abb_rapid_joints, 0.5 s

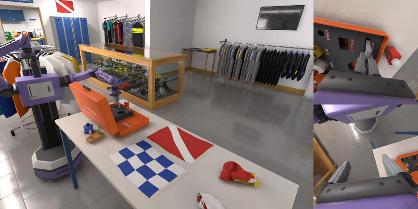R joints 157 18 84 79 90 151 -171, 291 -34 442, 0 0 -100, 0 100 0, 94. L joints 132 62 39 67 -42 -90 30, 566 548 95, 17 2 -99, -12 99 0, 11. Torso joints 635. Base. Camera 2011 -106 776, -72 56 -41, 61 79 2
T_ROB_R: MoveAbsJ [156.9,18.4,83.7,79.0,89.8,151.1,-171.3], vmax, fine, tool0;
T_ROB_R: g_MoveTo 94.0;
T_ROB_L: MoveAbsJ [131.9,61.9,38.7,67.4,-41.9,-90.4,29.8], vmax, fine, tool0;
T_ROB_L: g_MoveTo 11.3;
Set_torso [634.8];
Set_base [0.0,0.0,0.0];

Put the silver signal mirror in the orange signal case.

T_ROB_L: MoveAbsJ [131.5,62.4,38.4,68.1,-42.6,-89.1,29.6], vmax, fine, tool0;
T_ROB_L: g_MoveTo 0.0;
